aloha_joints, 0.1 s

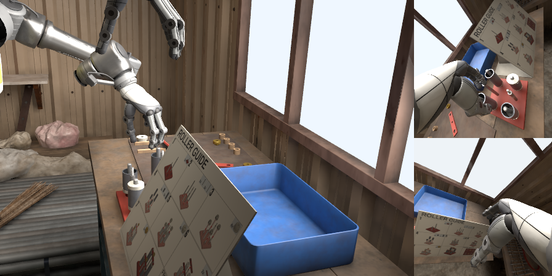R joints 66 82 -28 98 -101 91 -147, 596 -372 470, 0 0 -100, 100 -6 0, 104, tips 9 -10 133, 25 112 135, 7 113 135, -11 113 131. L joints 58 32 -67 126 32 -88 68, 546 -28 180, 1 1 -100, -89 45 0, 50, tips 13 -17 134, 26 -84 135, 7 -84 136, -11 -43 71. Torso joints 782. Base. Camera 715 -1088 569, 0 94 -33, 100 1 4
[1.004, 0.567, -1.164, 2.196, 0.559, -1.540, 1.192, 0.49, 0.013, -0.017, 0.134, 0.026, -0.084, 0.135, 0.007, -0.084, 0.136, -0.011, -0.043, 0.071, 1.157, 1.431, -0.497, 1.703, -1.757, 1.594, -2.568, 1.00, 0.009, -0.010, 0.133, 0.025, 0.112, 0.135, 0.007, 0.113, 0.135, -0.011, 0.113, 0.131, 0.782, 0.000, 0.000, 0.000]

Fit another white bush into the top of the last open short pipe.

[0.950, 0.703, -1.125, 2.253, 0.581, -1.477, 1.143, 0.48, 0.013, -0.017, 0.134, 0.026, -0.083, 0.135, 0.007, -0.084, 0.136, -0.011, -0.044, 0.071, 1.157, 1.432, -0.497, 1.702, -1.756, 1.593, -2.570, 1.00, 0.009, -0.010, 0.133, 0.025, 0.112, 0.135, 0.007, 0.113, 0.135, -0.011, 0.113, 0.131, 0.782, 0.000, 0.000, 0.000]
